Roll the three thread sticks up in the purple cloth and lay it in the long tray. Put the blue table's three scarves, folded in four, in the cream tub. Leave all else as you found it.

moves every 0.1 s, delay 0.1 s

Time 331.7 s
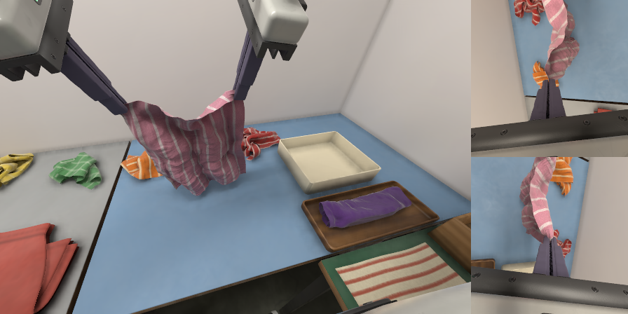C542 R498535338477590538481458589002e585493299 L444535324502590544525542413002e390489243 E485542

hold
hold
hold
hold
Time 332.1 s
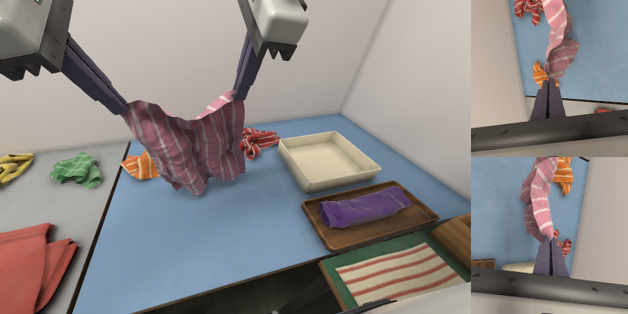C542 R498535338477590538481458589002e585493299 L444535325503590544526542413002e390489243 E485542

hold
hold
hold
hold
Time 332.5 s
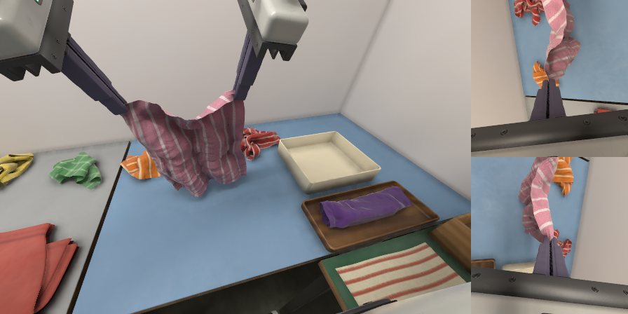C542 R498535338477590538481458589002e585493299 L444535325503590544526542413002e390489243 E485542

hold
hold
hold
hold
